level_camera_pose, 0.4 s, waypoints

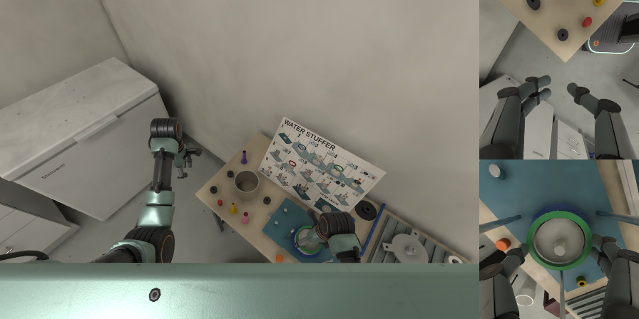R 269 787 139, 0 100 1, 94 0 35, 93, tips 0 -55 145, 12 55 147, -12 54 147. L -211 662 376, 0 100 0, -1 0 -100, 24, tips 0 21 145, 12 -20 146, -12 -20 147. Base. Head 0 57. Camera 1654, 0 84 54, 100 0 0
R567697285500600501594500535093t500500500i500500500m500500500 L447666344500600500499500400024t500500500i500500500m500500500 B500500500 E500500

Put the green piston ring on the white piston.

R568699284499600501594500535078t500511500i500491500m500492501 Lt500499500
